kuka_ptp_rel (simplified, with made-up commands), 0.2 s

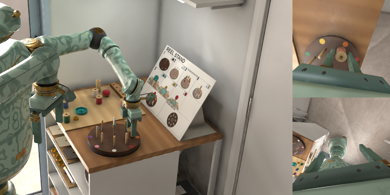R joints 130 42 -93 114 -101 121 -149, 375 -168 366, 0 0 -100, 0 -100 0, 110. L joints 99 67 -115 105 107 -80 102, 432 376 56, 1 1 -100, 65 -76 0, 40. Torso joints 352. Base. Camera 980 -1145 1086, -27 84 -47, 94 33 5

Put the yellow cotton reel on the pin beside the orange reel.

R: PTP_REL {A1 0.02, A2 0.04, A3 0.03, A4 0.07, A5 0.02, A6 0.01, A7 0.04}
L: PTP_REL {A1 0.97, A2 0.39, A3 0.23, A4 0.54, A5 0.95, A6 -1.28, A7 0.39}
L: GRIP(45.3)
